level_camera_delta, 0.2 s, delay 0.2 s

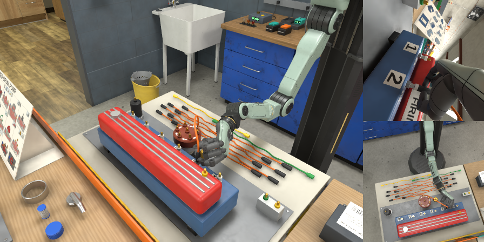R 44 655 678, -91 27 -31, 29 -12 -95, 5, tips 21 38 128, 25 71 131, 8 54 75, -13 52 67. Base. Camera 1618, 0 59 81, 100 1 0

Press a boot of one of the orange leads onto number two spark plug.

R500500500500500500506t501496501i498507499m500498512r500498508 B500500500
